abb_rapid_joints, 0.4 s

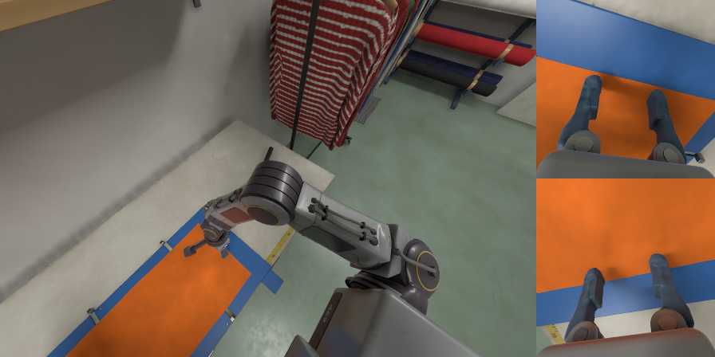R joints 118 -13 13 90 -10 -22 -69, 408 -32 900, 0 26 -97, 100 0 0, 50. L joints 110 47 26 70 49 -24 25, 410 465 897, 0 8 -100, 100 0 0, 50. Torso joints 532. Base. Head -52 59. Camera 202 -53 1559, 32 -40 -86, -79 -62 0
T_ROB_R: MoveAbsJ [118.1,-13.2,13.3,90.0,-9.6,-22.5,-68.5], vmax, fine, tool0;
T_ROB_R: g_MoveTo 50.3;
T_ROB_L: MoveAbsJ [110.4,46.6,25.8,69.8,48.9,-24.2,25.4], vmax, fine, tool0;
T_ROB_L: g_MoveTo 50.2;
Set_torso [531.8];
Set_base [0.0,0.0,0.0];
Set_head [-51.9,59.2];

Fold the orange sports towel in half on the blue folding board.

T_ROB_R: MoveAbsJ [115.2,-13.5,12.6,88.2,-9.3,-21.5,-68.7], vmax, fine, tool0;
T_ROB_L: MoveAbsJ [107.6,45.9,26.2,68.1,47.0,-24.3,25.6], vmax, fine, tool0;
